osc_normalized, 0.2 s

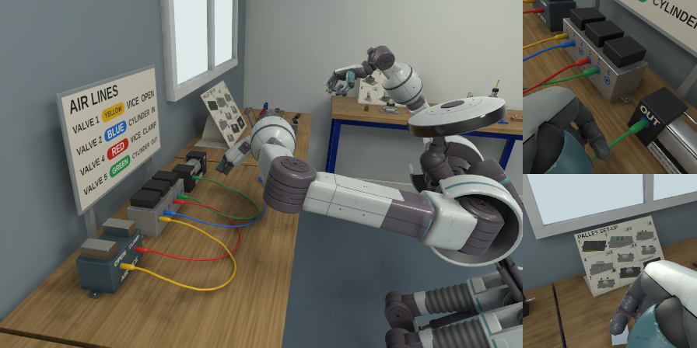R 554 -473 332, 32 52 -79, 86 -52 1, 8, tips 24 38 133, 26 78 135, 9 55 93. L 890 -69 98, 52 -39 -75, -28 -92 29, 8, tips 24 -38 133, 27 -79 136, 9 -54 93. Base. Camera 423 1130 657, 24 -88 -41, -96 -28 5

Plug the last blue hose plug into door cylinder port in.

[0.000, 0.000, 0.000, 0.000, 0.000, 0.000, 0.86, 0.000, 0.000, 0.000, 0.000, 0.000, 0.000, 0.000, 0.000, 0.000, -0.149, -0.094, -0.017, 0.064, -0.050, -0.218, 0.87, 0.000, 0.000, 0.000, 0.000, 0.000, 0.000, 0.000, 0.000, 0.000, 0.000, 0.000, 0.000]
